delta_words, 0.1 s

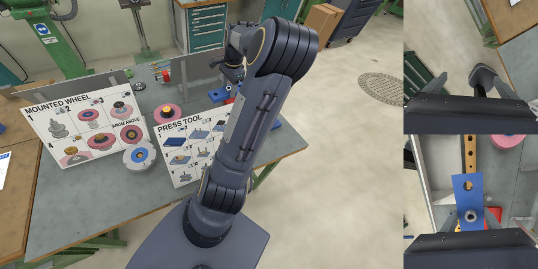R 116 482 577, 0 100 0, -43 0 90, 58. L -601 412 -209, 0 100 0, 23 0 97, 110. Base. Head -52 55. Camera 740, 0 82 58, 100 0 0

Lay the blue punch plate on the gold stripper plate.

R right 46 down 15 away 21 tipaway 0 close 10 L right 0 B500500500
